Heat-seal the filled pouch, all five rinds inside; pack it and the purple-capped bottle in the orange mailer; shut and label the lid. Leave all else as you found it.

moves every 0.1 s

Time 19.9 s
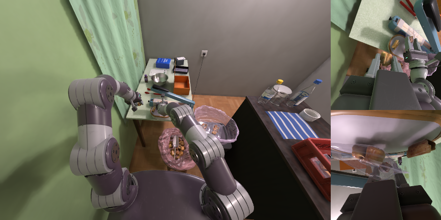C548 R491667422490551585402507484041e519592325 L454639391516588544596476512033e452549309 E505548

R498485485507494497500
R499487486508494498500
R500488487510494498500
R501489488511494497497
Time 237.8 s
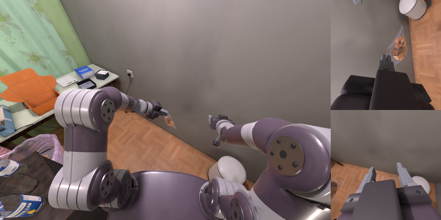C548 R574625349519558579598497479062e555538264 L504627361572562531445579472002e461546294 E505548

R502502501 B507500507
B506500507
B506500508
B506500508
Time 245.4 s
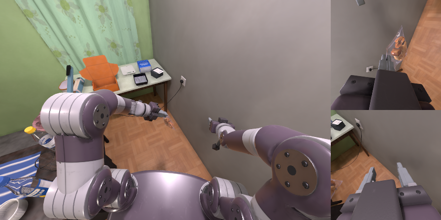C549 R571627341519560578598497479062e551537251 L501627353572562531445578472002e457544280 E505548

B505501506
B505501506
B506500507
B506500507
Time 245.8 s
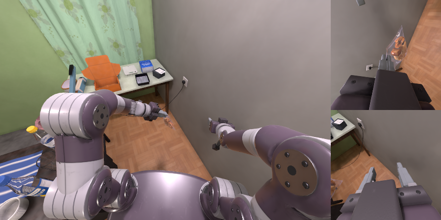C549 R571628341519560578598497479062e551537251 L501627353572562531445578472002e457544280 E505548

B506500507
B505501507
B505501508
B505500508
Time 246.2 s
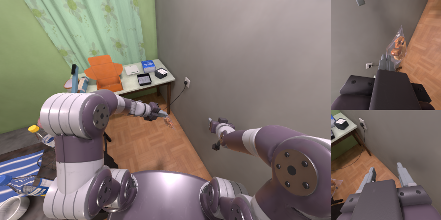C549 R571628341519560578598497479062e550537251 L501627353572562531445578472002e457544280 E505548

B506500508
B506500507
B506501507
B505501507
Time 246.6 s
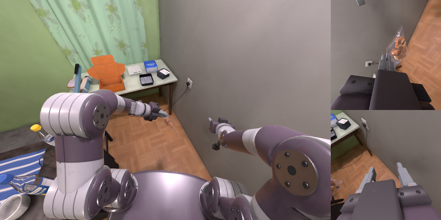C549 R571628341519560578598497479062e550537251 L501627353572562531444578472002e457544280 E505548

B505501508
B505501507
B505501507
B505501506
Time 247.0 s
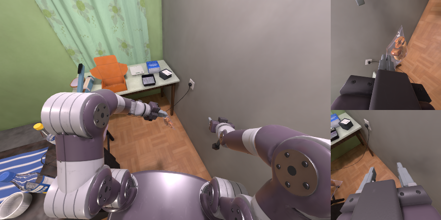C549 R570627342519560578598497479062e549537252 L501627354572562531444578472002e456544282 E505548

B505501506
B505501506
B504500506
B504500506
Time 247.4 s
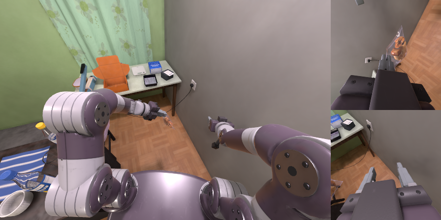C549 R570626343519559578598497479062e548537253 L500627355572562531445578472002e454544284 E505548

B504500506
B504500505
B504500505
B504500505
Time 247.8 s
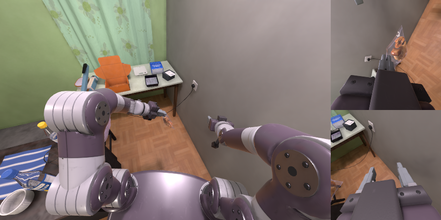C549 R569626344519559579598497479062e548537254 L499627356572562531445578472002e454544285 E505548

R496495500 B503500505
B503499504
B503499503
B502500502
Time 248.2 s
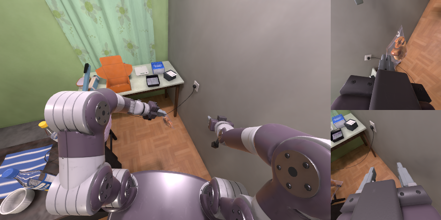C549 R569626344519559579598497479062e548537254 L499627356572562531445578472002e454544286 E505548

B501500502
hold
hold
R496496500 B501500501
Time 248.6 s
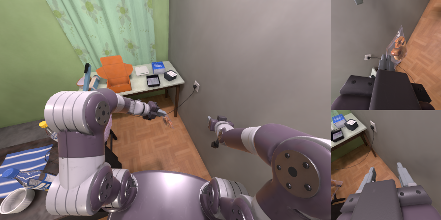C549 R569626344519559579598497479062e548537254 L499627356572562531445578472002e454544285 E505548

B506501508
B516502522
B529503539
B540504554
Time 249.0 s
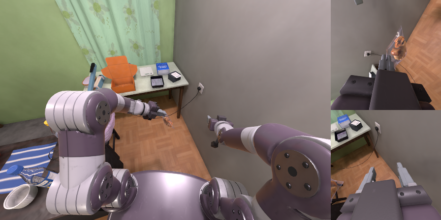C548 R569625345519558579598497479062e548537256 L499626357572562531445578472002e454544288 E505548

B548505564
B552506570
B553507571
B549507566
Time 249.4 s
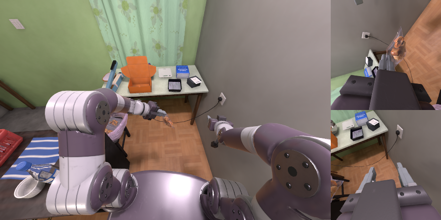C549 R569626344519559579598497479062e547537254 L499627356572562531444578472002e453544285 E505548

B543505558
B533504545
B521502528
B508501512
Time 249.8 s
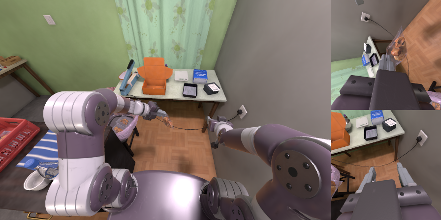C549 R569626343519559578598497479062e547537254 L499627355572562531445578472002e453544284 E505548

hold
hold
hold
hold
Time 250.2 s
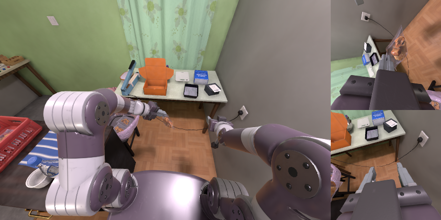C548 R569626344519559579598497479062e548537255 L499626356572562531445578472002e454544286 E505548

hold
R497496500
hold
hold
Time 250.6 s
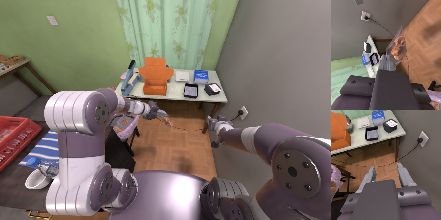C549 R569626344519559579598497479062e548537254 L499627356572562531445578472002e454544285 E505548

hold
R497500500500500500500 L500501499500498499500
L503500501499490497500
Re503501511 L505500503498481495500e508496499
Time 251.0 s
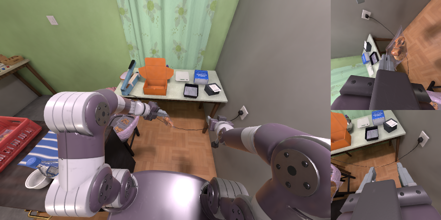C549 R569626344518559579598497479062e548537254 L500627357571561535448579469002e454544284 E505548

L506500503497476493500e509495498
L506501503497475493500e510497498
L505501504497475493500e511498498
Re503499510 L504501503497475493500e512499499
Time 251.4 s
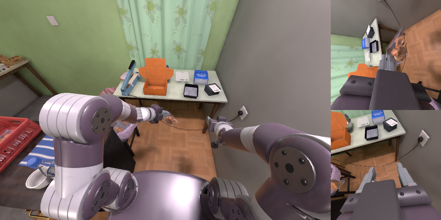C549 R569627344518559578598497479062e548537255 L503627359561556556470582451002e457542281 E505548

Re502501509 L504501503497474493500e513501500
Re502502507 L504501503497475493500e515501502
Re502502506 L502502501495477494500e515499504
L498504498491479496500
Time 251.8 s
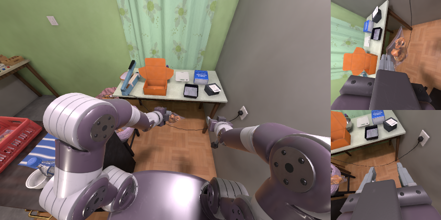C549 R569627344518560578598497479062e548537255 L505628360544555571497580440002e461541278 E505548

L494506492484483499500
L491506488479488500500
Re502501507 L490506489482492501500e505493508
L490506493486494501500e507495513
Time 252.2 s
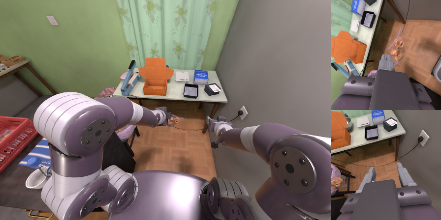C549 R569627344518560578598497479062e548537255 L504630356531571563510563423002e461538276 E505548

Re502500508 L492506495489496501500e508495516
Re502500508 L493503495490497500500e509493518
L492505493488496501500e509496516
L492509489483494502500e509502515
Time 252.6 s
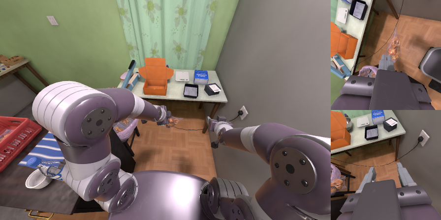C549 R569627344518560578598497479062e548537255 L503631353527581552514550414002e462535278 E505548

L490508487479491504500e509504516
L489506484477489506500
L489506484478488507500
L490506484479488508500
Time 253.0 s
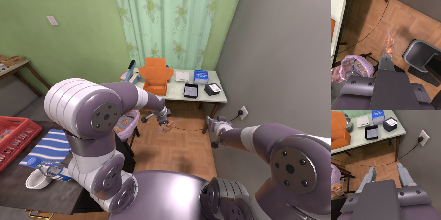C549 R569627344518560578598497479062e548537255 L499634348515595527525523406002e464536282 E505548

L491505485481489508500
L494503491489494505500
hold
hold
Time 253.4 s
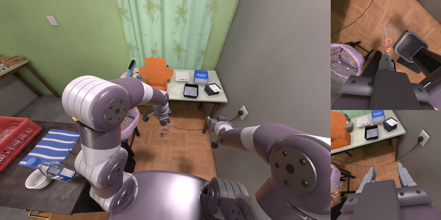C549 R569627344518560578598497479062e548537255 L497636344506599511533508406002e466537286 E505548

hold
L499500499
L499501499
L498502500
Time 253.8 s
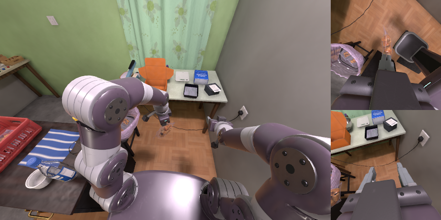C549 R569627344518560578598497479062e548537255 L497636344506599511533509406002e466537286 E505548

hold
hold
hold
hold
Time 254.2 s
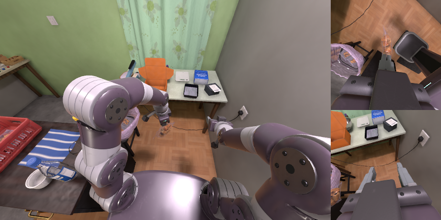C549 R569627344518560578598497479062e548537255 L497636344506599511533508406002e466537286 E505548

R496491500e503495511 L498496499e506500509
R496484500e503487511 L498489499e506492509
R496479499e503481512 L498481498e506485509
R497476499e502478510 L499475498e506481507
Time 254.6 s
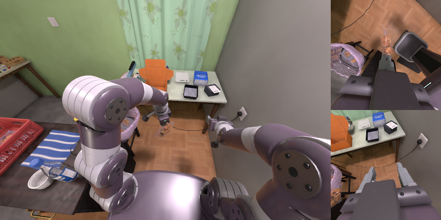C549 R569625344518559579598497479062e547537254 L497636344506599511533509406002e466537286 E505548

R497473499e502477508 L499473499e505480507
R497473500e502478509 L499475499e506481508
R496473500e502478510 L498478499e506482509
R496476500e503479512 L498481499e507483510
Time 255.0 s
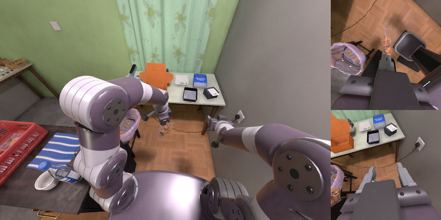C549 R569625344518559578598497479062e547537253 L497634344506599511533509406002e465537285 E505548

R496483500e504481517 L498487499e508485513
L499495499
hold
hold
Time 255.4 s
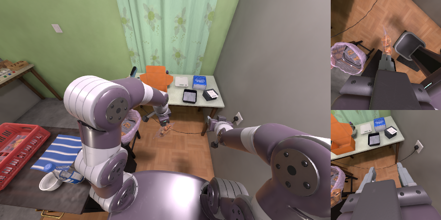C549 R569626344518559579598497479062e547537254 L497637344506599511533508406002e466537286 E505548

hold
hold
hold
R496500499 L498500499 B507499502
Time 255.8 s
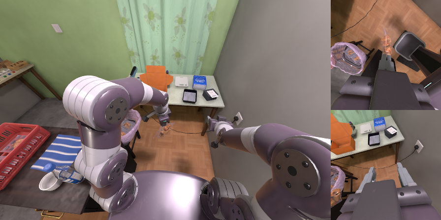C549 R569626344518559579598497479062e547537254 L497636344506599511533509406002e466537286 E505548

B521496507
B537493512
B547492516
B550492517
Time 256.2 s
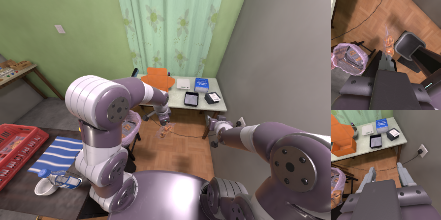C548 R569626345518559579598497479062e548537257 L497636345506599511533509406002e466538288 E505548

B544493515
B532494511
B516497505
hold
